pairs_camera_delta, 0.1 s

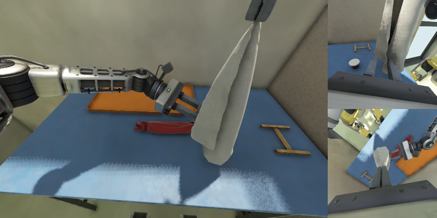R 121 -125 154, 0 71 71, -79 -44 44, 2. L 103 7 377, 87 48 -11, -46 72 -53, 28. Base. Camera 460, 0 -70 -71

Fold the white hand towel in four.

R: position x=+0 y=+0 z=+0 grip=-2 | L: position x=+10 y=+8 z=-1 rotation rx=+0.0 ry=-0.1 rz=+0.0 | base forward=+0 left=+0 turn_left=+0.0
